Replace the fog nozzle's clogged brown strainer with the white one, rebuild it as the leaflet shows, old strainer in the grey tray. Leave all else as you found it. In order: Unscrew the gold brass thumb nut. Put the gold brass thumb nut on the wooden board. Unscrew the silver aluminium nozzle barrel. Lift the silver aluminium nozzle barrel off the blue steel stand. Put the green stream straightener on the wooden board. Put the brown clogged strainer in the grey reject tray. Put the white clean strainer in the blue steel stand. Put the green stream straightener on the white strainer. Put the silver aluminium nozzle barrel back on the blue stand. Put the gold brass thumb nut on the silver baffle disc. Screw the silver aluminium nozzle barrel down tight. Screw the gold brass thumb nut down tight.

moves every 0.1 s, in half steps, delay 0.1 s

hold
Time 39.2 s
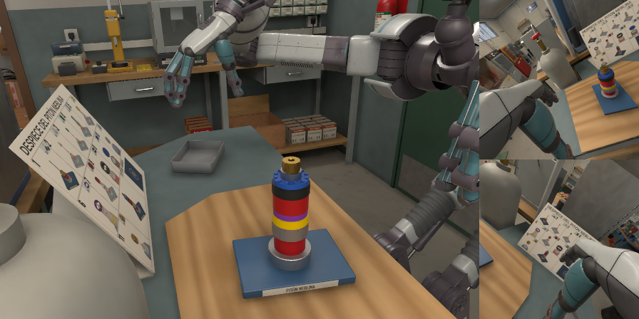C524 R481545437500600499409499458119t521486652i530630654m506630655e502536555 L566543331501600500591499542119t522514652i530370654m506370654e679547299

hold
Ri501500500m501500500
Ri503500500m502500500
Rm503500500
Ri503501500
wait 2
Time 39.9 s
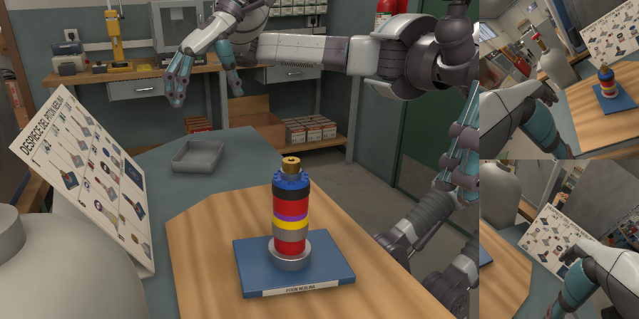C524 R481545437500600499409499458119t521486652i533630654m509630655e502536555 L566543331501600500591499542119t522514652i530370654m506370654e679547299

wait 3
Li501500500m501500500
Li503500500m502500500
Lm503500500
Li503500500
hold
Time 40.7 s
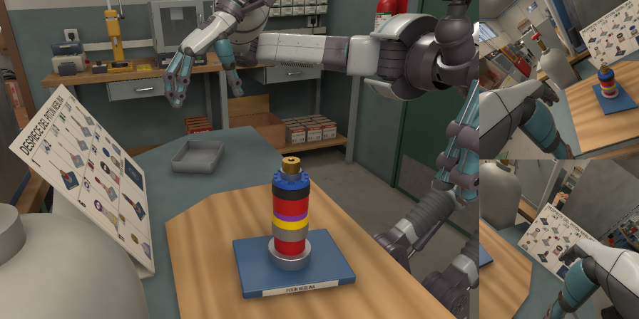C524 R481545437500600499409499458119t521486652i534630654m509630655e502536556 L566543331501600500591499542119t522514652i533371654m508370654e679547299

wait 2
R502500496500502500500i500499500 L496502501501500502500i500501500
R511496477500512500500t500503501i500496501m500496500 L483510507510498505500t500497501i500506501m500504500
R523492453500524500500t500507501i500493501m500493500e480476435 L465522515519498510500t500493501i500510501m500507500
R531490433500534500500t500510501i500491501m500490500e480446419 L451532517526498514500t500490501i500511500m500510500
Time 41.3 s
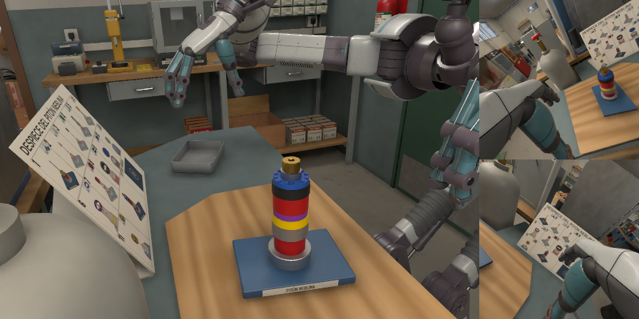C524 R482545435500600499408499461119t521487652i534628654m509630655e501536553 L565543332499600502590500543119t522513652i534373654m509370654e679547299

R536490426501536502500t500511500i500490500m500489500e486420408 L445536519529496515500t500489501i500505500m500511500
R536486429501536502500t500510500i500490500m500489500e494410412 L446536523530496516500t500495500i500504500m500505500
R536486431500538500500t500510500i500490500m500489500e503404409 L445534525531496518500t500496500m500505500
R536488431500538500500t500511500i500489500m500489500e510404406 L445534525531496518500t500490501i500507500m500504500
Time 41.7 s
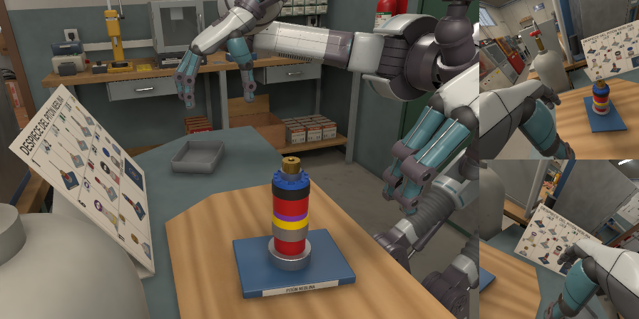C524 R489543420500600499401499487096t522500653i534616655m509616654e498521535 L553551337489597522590500545099t522502653i534383655m509382654e678551299

R534488430500536500500t500512500i500489500m500489500e519404403 L443536523531496518500t500499500i500501500m500501500
R533488428500536500500t500512500i500489500m500489500e527404404 L443538523530496519500i500499500m500501500
R534488430500538500500t500499500i500501500m500499500e536406402 L446538523530496519500t500503499m500499500
R537486430501538502500t500511499i500495499m500494499e543412398 L449538524531496518500
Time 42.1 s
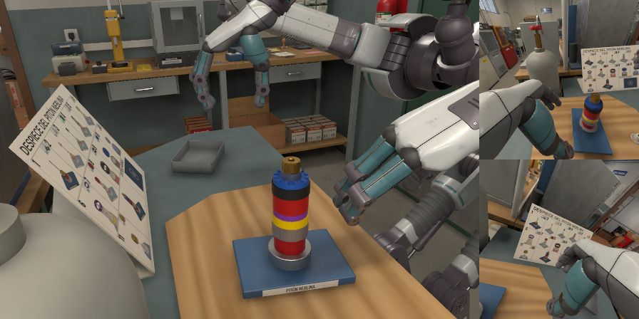C524 R497540406500600499401500515069t522513653i534602655m509603655e502500514 L540558344477588543588500547092t522498654i534386655m509385654e678556299

R537486430501536502500t500499500i500498500m500498500e541436395 L453536523530496516500
R534488430500536500500t500503500i500495500m500495500e541452398 L456538526526496514500
R531492430500536500500t500502500m500499500e548452400 L457540530519496513500
R534492430500536500500t501522497i499490499m500491498e549464398 L467536529514498509500
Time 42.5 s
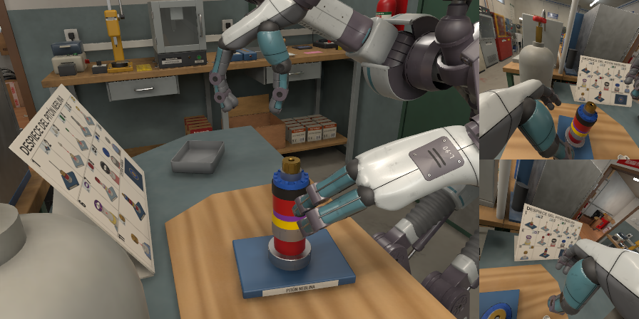C524 R505538391500600500409500542062t521516653i534599655m509599654e511485492 L530565349467574559587500549094t522499653i534385655m509384654e676562300

R537494430500538500500t500501500i500499500m500499500e545482399 L479528524508498506500
R536498429500538500500t500499500i500499500e552482401 L491516514
R533498431500536500500t499491501i500503500m500503501e561474406
R529500442500530500500i500501500e559478422 L501500502
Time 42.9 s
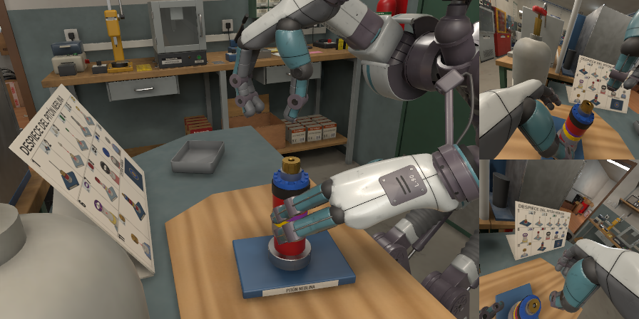C524 R512537375500600500425500566052t522523653i533595655m509595654e522479470 L524571355463568563587500550094t522499653i534385655m509384654e673568301

R523498456498522501500e548484442
R511500477e525492470
R503500495500502500500e508496491 L498500501
hold
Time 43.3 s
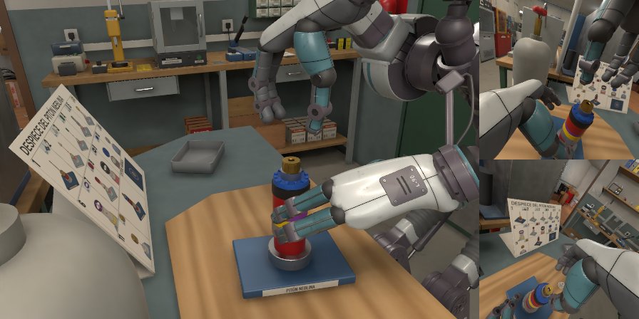C524 R517537365500600500437500578056t521520653i533596654m509596654e532476457 L524571354463568563586500550094t522499653i534385655m509384654e673568301

R498500501
hold
hold
R500524500t500502500i500498500m500499500 L492516515t500497500i500501500m500502500
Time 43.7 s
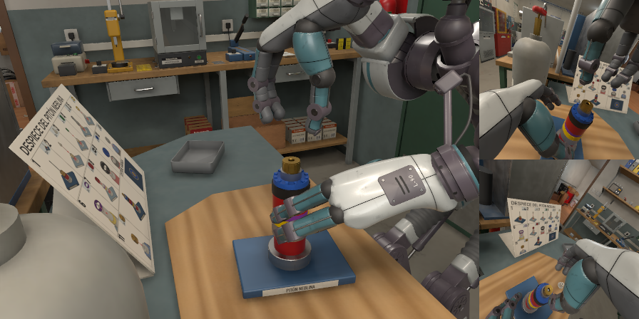C524 R517537366500600500437500578056t521520653i533596654m509596654e532476457 L524571355463568563586500550094t522499653i534385655m509384654e673568301

R501546502t500505500i500495500m500495500e475534498 L484532530t500494500i500504500m500505500
R500558500e469546498 L476542537502500499500t499494500
R498556501t500504500i500495500m500496500e472542498 L476540537t499494500i500504500m500505500
R501552502t500503500i500495500m500496500 L482536534t500495500i500504500m500505500
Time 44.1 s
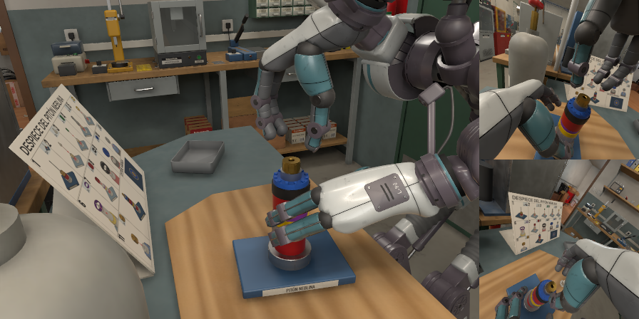C524 R517545366500600500437500578048t521524653i533592654m509593654e528481457 L521577360463568563586500550086t522494653i534388655m509388654e669572301

R503542500t500503500i500495500m500496500e480532499 L487528530t500495500i500504500m500505500
R503524500t500503500i500495500m500496500e486524499 L492516518t500495500i500504500m500505500
R500508500t500503500i500495500m500496500 Lt500495500i500505500m500505500
Rt500504500i500495500m500496500 Lt500495500i500505500m500505500
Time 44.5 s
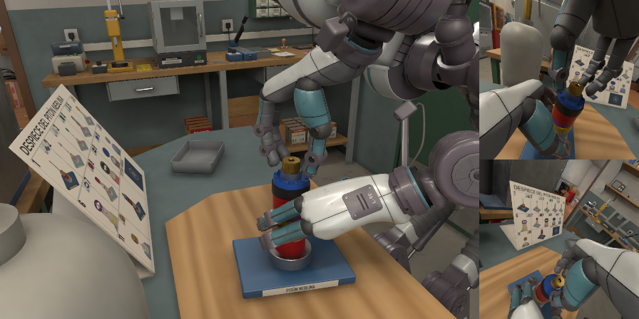C524 R517554366500600500437500578040t521527653i533586654m509588654e524488456 L518583366463568563586500550075t521489653i534393655m509394654e664578302

Ri500495500m500496500 Lt500496500i500505500m500505500
Rt500504500i500495500m500496500 Lt500496500i500505500m500505500
Rt500504500i500495500m500496500 Lt500497500i500505500m500505500
Rt500504500i500495500m501496500 L500502500t500496500i500505500m500505500
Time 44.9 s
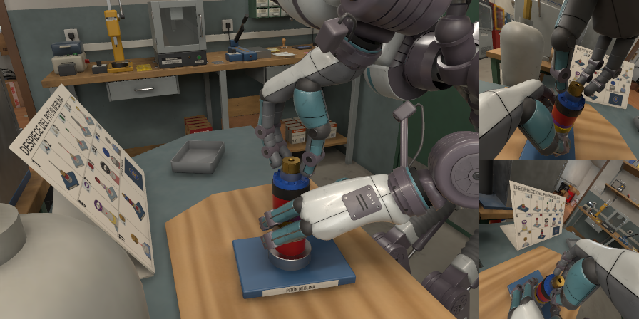C524 R517554366500600500437500578030t522531653i533580655m509583654e523488456 L518583366463568563586500550064t521483653i534399655m509400654e664578302

Rt500504500i500495500m501496500 Li500505500m500505500
Rt500504500i501500500m500499500 Lt500496500i500505500m500505500
Rt500504500i500501500m500501500 Lt500497500i500505500m501500500
Rt500504500 Lt500496500i500501500
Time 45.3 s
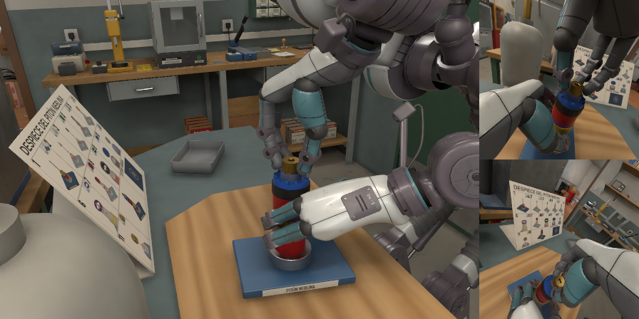C524 R517554366500600500437500578022t522535653i534576655m509580655e523488456 L518583366463568563586500550055t521480653i534404655m509405655e664578302

Rt500504500 Lt500501500m500501500
Rt500504500 Lt500492499i499505499m500506499
Rt499504500 Lt501483497i499511498m499511497
Rt499500500i500498500 Lt502475495i499514498m499514496
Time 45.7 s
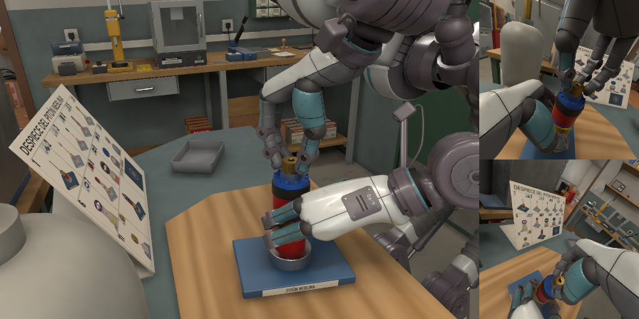C524 R517554366500600500437500578019t522540653i534578655m509581655e523488456 L518583366463568563586500550053t521478653i534405655m509405655e664578302

Rt501508497i499494498m500495498
Rt502518494i499489497m499491497 Lt502475495i499514498m500514497
Rt503525491i498487495m499488495
Rt502523492i498488496m499489496
Rt502523492i498488496
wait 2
R501500502500476500500e488504516
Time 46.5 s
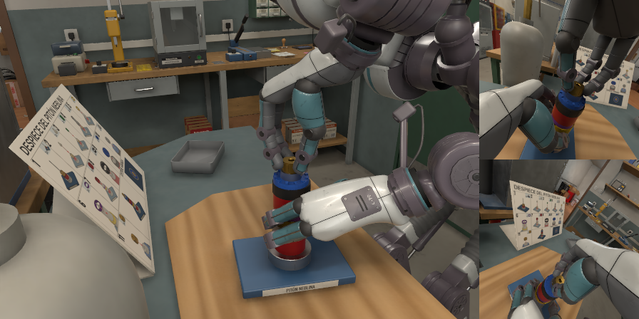C524 R517554366500600500437500578014t522543653i534575654m509579654e523488456 L518583366463568563586500550049t521476653i534406655m509406655e664578302

R501500502500448500500 L501502502
R500500503499424498500
R500500503499410498500e468488576
R498500504497402500500e456506589 L501504502
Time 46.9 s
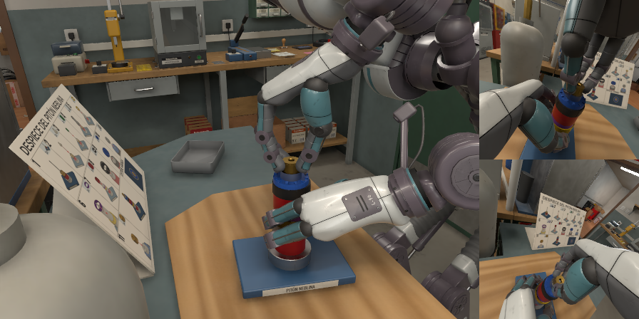C524 R518554366501600500411500545014t522542653i534575654m508579654e520488463 L518583366463568563586500550049t522476653i534406655m509406655e664578303

R498500504497400500500
R497502505499400498500 L498504501
R495502504499402498500e455534598
R495502504497412500500
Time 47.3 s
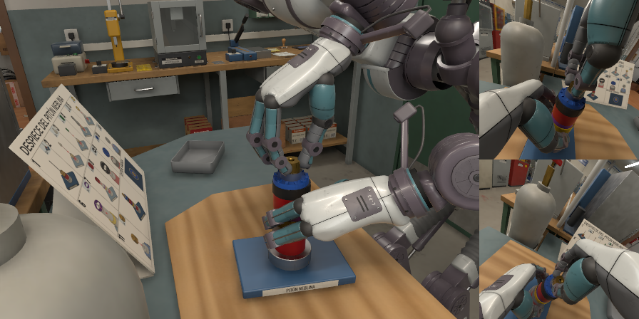C524 R518554367500600501404500473014t522542653i534575654m508579654e510491482 L518583366463568563586500551049t522476653i534406655m509406655e664578303

R494502502497428500500
R494502502499458498500e482526543
hold
R494502500499498498500
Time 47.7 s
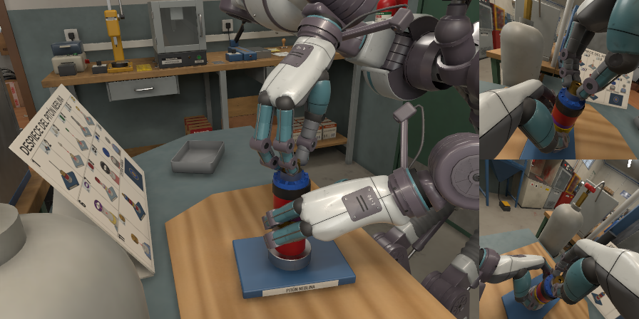C524 R518553367499600501424500435014t522542653i534575654m508578654e504498495 L518583366463568563586500551049t522476653i534406655m509406655e664578302

hold
hold
R497500500500500500500
hold
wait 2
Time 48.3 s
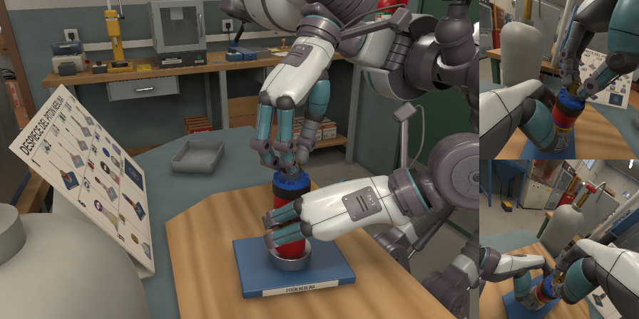C524 R518553367500600500424500435014t522542653i534575654m508578654e504498496 L518583366463568563586500550049t522476653i534406655m509406655e664578302

R500500500500500500500
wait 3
R496502501t501517494i498492497m500493497
R494502500t500505498i499498499m500498499
R494502500t500499500i500501500m500501500
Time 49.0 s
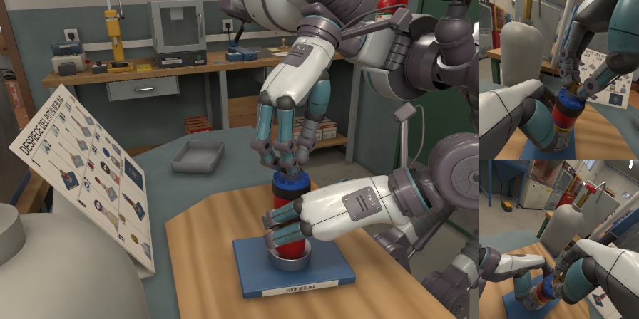C524 R518553367499600500424500434014t522542653i534575654m508578654e504498496 L518583366463568563586500550049t522476653i534406655m509406655e664578302

R494502500499502498500
Ri500501500m500501500
R499502498500502500500t500501500i500501500m500502500
R506500489500512500500t500498499i500504500m500504500
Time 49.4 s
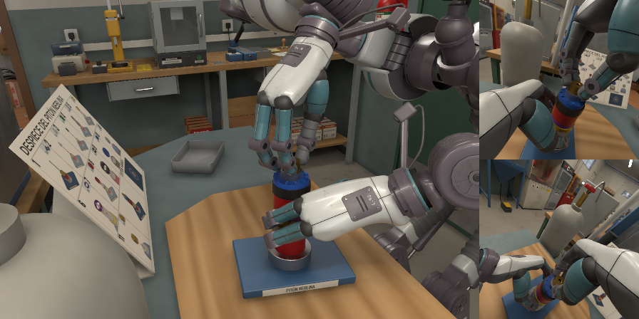C524 R518553367500600499424500435018t522539653i534576654m508579654e504498496 L518583366463568563586500550049t522476653i534406655m509406655e664578302

R510500475500522500500t499493499i500508500m500507500
R492500464500526500500t499492499
R468500470501526502500t499493500m500503500e514488458
R453500520501526502500t500498501m500499501e504488505
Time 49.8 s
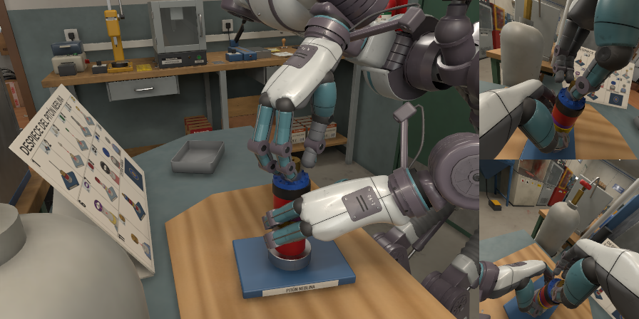C524 R518553362500600499416500446030t521534652i534583654m509585654e506497489 L518583366463568563586500550049t522476653i534406655m509406655e664578302

R461498571500526500500e494490551
R507500587500528500500t493506500e498482552 L500504503
R552502566500528500500t490511498e509474516
R564502503501526502500t497504499e521474457
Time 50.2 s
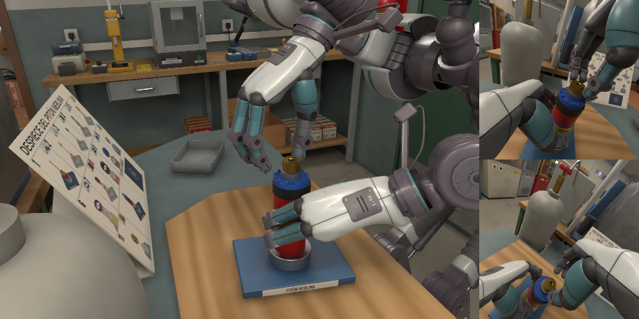C524 R515553374501600499406500466034t522530654i534584654m509585655e507493494 L518583366463568563586500551049t522476653i534406655m509406655e665578302

R543500446503524500500t500501500e528482414
R527502418503524500500t501499500e534490393
R518502418503524500500i500489499e535496397
R473502454500524500500i499493499e518504444
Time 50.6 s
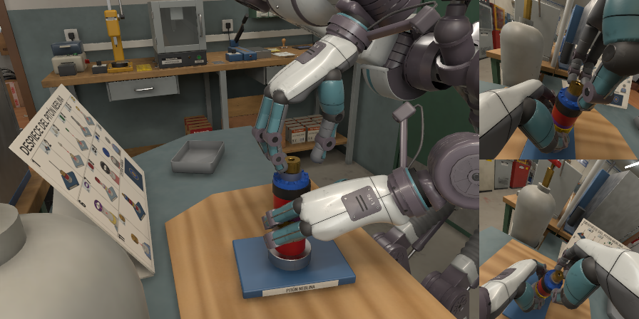C524 R521553367500600500401500484037t521532653i534589655m507590656e511490481 L518583366463568563586500550049t522476653i534406655m509406655e664578302

R429504501500524500500i500498500m501489497e497508497
R438500560499526498500i500501500e483500544
R486500593499526498500m500499499e483492560
R546500571501526502500m500501501e500484524
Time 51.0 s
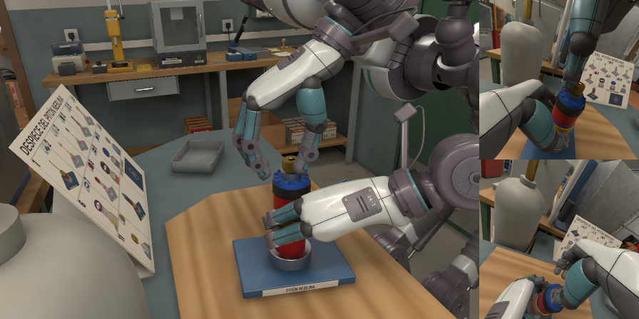C524 R513553365501600500400501503034t528529653i534583654m509583654e512490477 L518583366463568563586500550049t522476653i535406655m509406655e665578302

R579502526501526502500t489511499e517484474
R560500468501524502500t498504500e531488433
R513502433503526500500t500501500e534502414
R483502417502526499500e534512409
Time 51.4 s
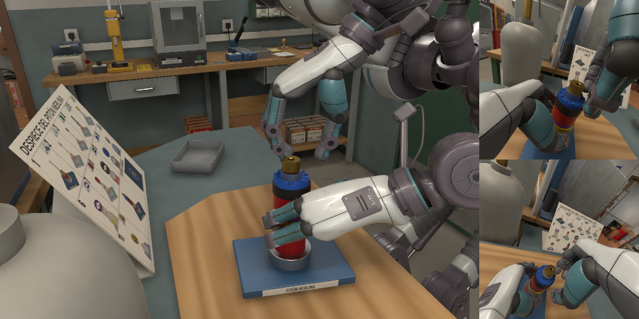C524 R523553371499600499403499526034t520532653i532590655m509584655e516488470 L518583366463568563586500551049t522476653i534406655m509406655e664578302

R475504420502524499500t501499500i501489499e531518417
R455504473500524500500i500493499m501494498e509512471
R441504536500524500500i500499500m501490497e484504527
R473500582497524500500
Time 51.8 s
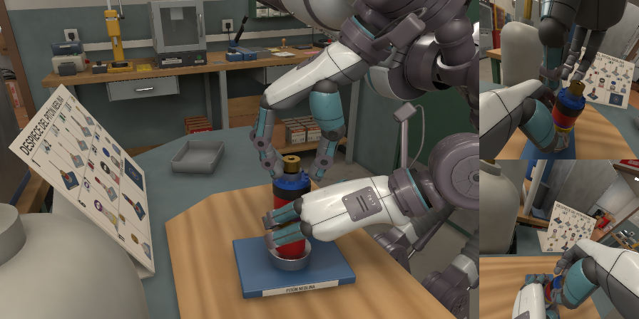C524 R515554361500600501410500544032t521532653i534583654m509585655e518490463 L518583365463568564586500550049t523476653i535406655m509406655e664578302

R530498588497526500500m500499500e484484551
R576498537501526502500t493504499m500501500e524460497
R585500481503526500500t490511498e550462445
R541500443503526500500t498504499e542500421
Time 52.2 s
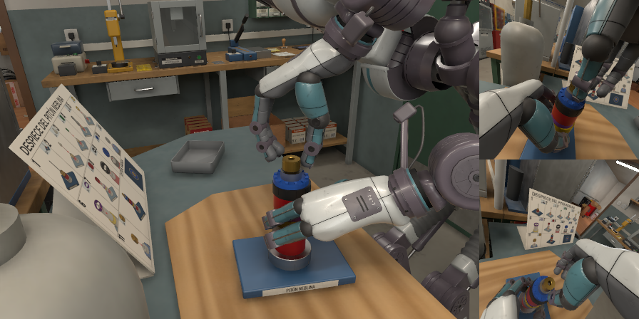C524 R519553373500600498419501559034t523529654i534584655m509583654e518486468 L518583366463568563586500551049t522476653i535406655m509406655e665578302

R479502436504524499500t500501500e520534432
R445504437502514499500e515536441 Li497516497
R441506442i501491499e513526457
R448506492497498500500t501499500i500492499
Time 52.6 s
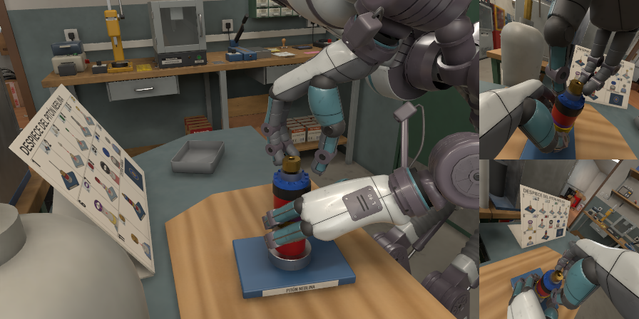C524 R519553363500600501431499572037t521532653i534590655m508590655e524489454 L518583366463568563586500551049t521476653i534406655m509406654e664578302

R458502553i500498499m500490498e473478563
R500498588i500501500m499496500e478458581
R553496579m500499500e489462563
R585500521t492505499m500501500
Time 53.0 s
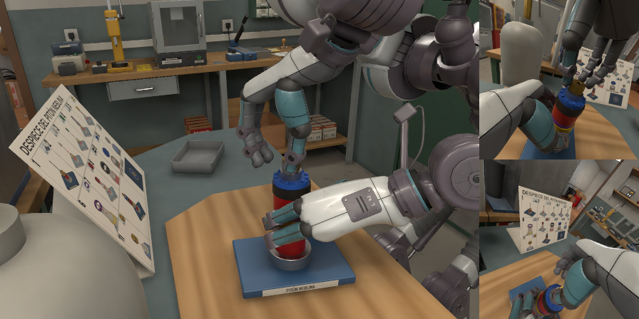C524 R514553371500600499431501572039t533524654i533584654m509583654e521485465 L518583366463568563586500550049t522476653i533406655m509407654e664578302

R579502465t489512499
R529502440t497504500e519524440
R473502442t500501500
R441502442t501499500
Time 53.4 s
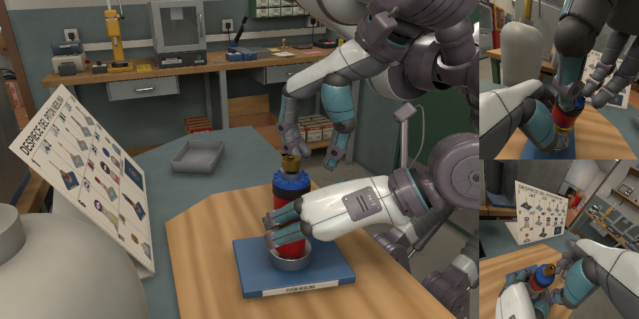C524 R526553367500600500430500572032t520532653i532586655m509584654e524486458 L518583366463568563586500550049t522476653i533406655m509406655e664578303

R436506445i503492499e504532465
R444506494i501490498e485512510
R456504552i500498500m500489498e478472562
R500498588m500496499e481452581
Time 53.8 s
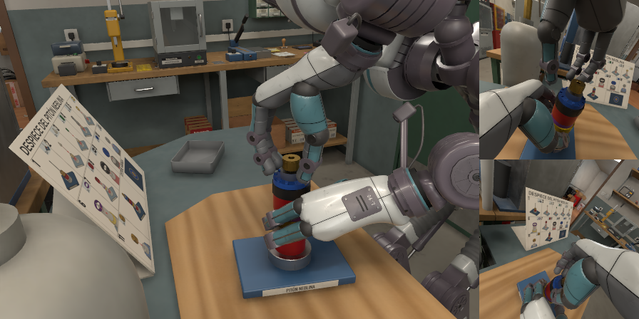C524 R514554360501600501431500572033t521532653i534584654m509587655e524491453 L518583366463568564586500550049t522476653i533406655m509407655e664578303

R553494579m500499500e490460562
R585500521t492505499i500501500m500501500e510480505
R577502467t490511499e526500453
R527500439t498504500e514532440
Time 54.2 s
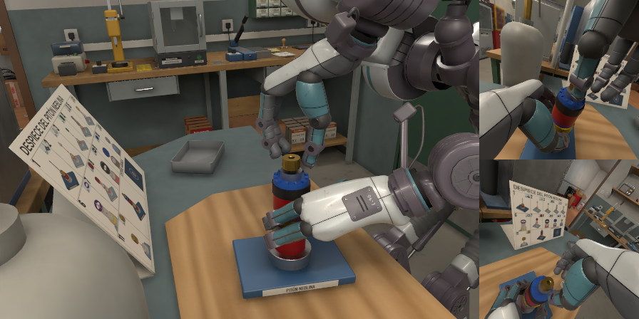C524 R523553372500600499430501572033t522530653i533584655m509584654e524483461 L518583366463568563586500551049t522476653i533406655m509407655e664578302

R473502442t500501500e500546452
R441504442
R437508446t501499500i503491499
R447506491i500490499
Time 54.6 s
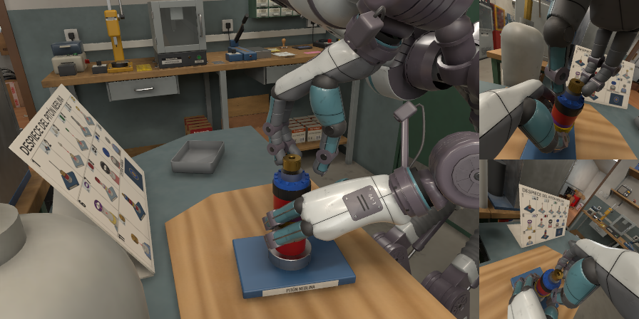C524 R520553363500600501431500573037t520532653i534591656m508589655e524490454 L518583366463568563586500551049t521476653i533406655m509406654e664578303

R462504547i500498500m500489498e472486556
R503498582m500495499e484450578
R552496577i500502500m500499500e500444561 Lt499475495i499514498m500512497
R578498528m500501500
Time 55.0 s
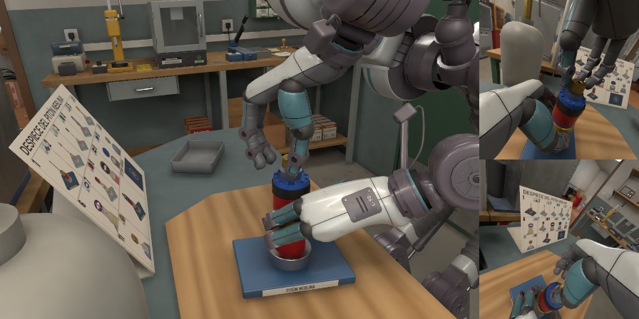C524 R513553368500600499430501572036t527527654i534583655m509583654e521486461 L518583366463568563586500550049t522476653i533407655m509407654e665578302

R565500477t495509498
R518502447t499503499e509532450
R470502444t500501500e497548454
R443504444t501499500
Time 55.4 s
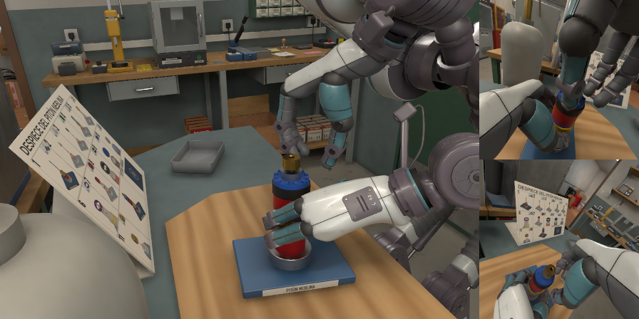C524 R525553368500600500430500572033t520532653i533587655m509584654e524485459 L518583366463568563586500551049t522475653i534405655m510406655e664578302

R450504446i500489498
R479502489
R508500536i500499500m500491498
R516494545m500491498e489476539
